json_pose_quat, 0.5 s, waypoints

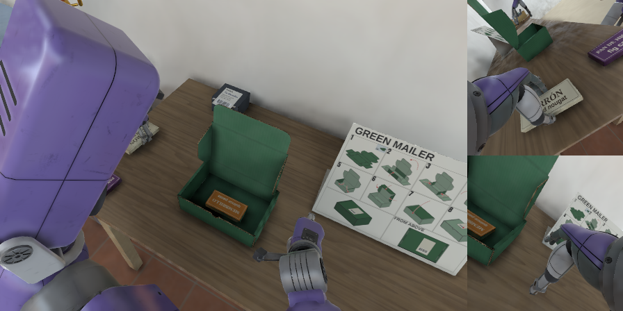R 486 -251 116, 17 4 -98, 95 25 17, 96, tips 15 -12 123, 24 104 125, 6 106 125, -10 40 66. L 472 394 34, 0 0 -100, -14 99 0, 49, tips 15 -15 124, 24 -78 126, 7 -78 125, -10 -42 56. Base. Camera 143 -287 788, 51 38 -77, 66 -75 6
{"right": {"position": [0.486, -0.251, 0.116], "rotation": [0.053, 0.608, 0.789, 0.069], "gripper": 0.096, "thumb": [0.015, -0.012, 0.123], "index": [0.024, 0.104, 0.125], "middle": [0.006, 0.106, 0.125], "ring": [-0.010, 0.040, 0.066]}, "left": {"position": [0.472, 0.394, 0.034], "rotation": [0.002, 0.070, -0.998, -0.001], "gripper": 0.049, "thumb": [0.015, -0.015, 0.124], "index": [0.024, -0.078, 0.126], "middle": [0.007, -0.078, 0.125], "ring": [-0.010, -0.042, 0.056]}, "base": [0.000, 0.000, 0.000]}

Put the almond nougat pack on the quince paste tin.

{"right": {"thumb": [0.015, -0.012, 0.122], "index": [0.024, 0.106, 0.124], "middle": [0.007, 0.107, 0.126], "ring": [-0.010, 0.040, 0.067]}, "left": {"position": [0.448, 0.340, 0.115], "rotation": [0.033, 0.178, -0.983, -0.025], "gripper": 0.034, "thumb": [0.019, -0.053, 0.113], "index": [0.022, -0.056, 0.121], "middle": [0.006, -0.060, 0.120], "ring": [-0.010, -0.042, 0.057]}}
